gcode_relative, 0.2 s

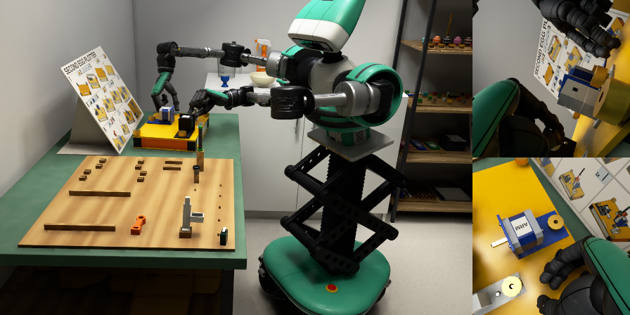R 582 -255 916, -42 31 -85, 91 16 -40, 13, tips 15 33 124, 24 61 125, 6 61 126, -10 40 66, -21 39 59. L 557 -127 931, 76 36 -54, -65 40 -65, 0, tips 18 -43 124, 21 -51 126, 7 -45 63, -10 -42 56, -22 -42 51. Base. Camera 1040 1250 1378, -40 -83 -38, -91 42 3

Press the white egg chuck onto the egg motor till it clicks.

T1 G91 G1 X0.0 Y0.0 Z0.0 A0.0 B0.0 C0.0 S19.2
T1 M100 (middle) 0.0 -0.5 -1.1
T2 G91 G1 X-4.6 Y-5.4 Z15.0 A0.0 B0.0 C0.0 S0.1
M100 (base) 0.2 0.2 0.1
